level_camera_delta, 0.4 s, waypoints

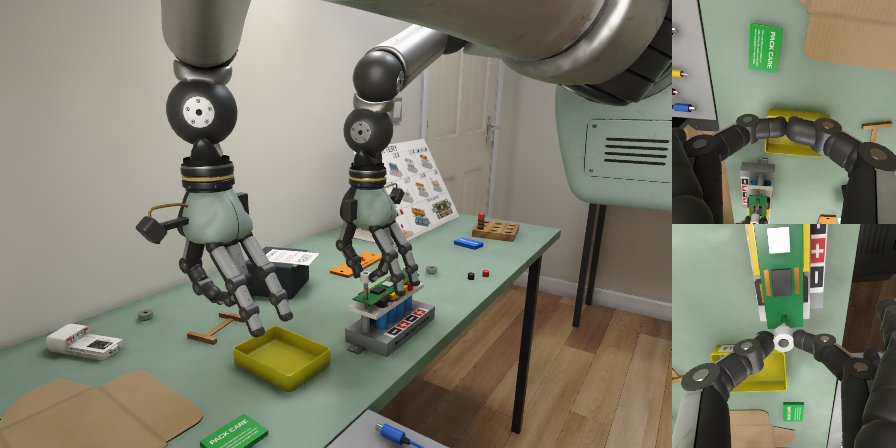R 48 291 737, 0 100 1, 80 1 -60, 12, tips 0 -16 144, 23 79 145, 0 14 146, -23 78 145. L -148 253 538, 1 100 -1, -80 1 60, 0, tips 0 10 128, 23 -91 138, 0 -4 130, -23 -91 138. Base. Camera 428, 0 27 96, 100 1 0

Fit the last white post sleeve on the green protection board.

R500510500500500500488t500509497i500500500m500485494r500500500 L500500500t500498500i500500500m500503499r500500499 B500500500
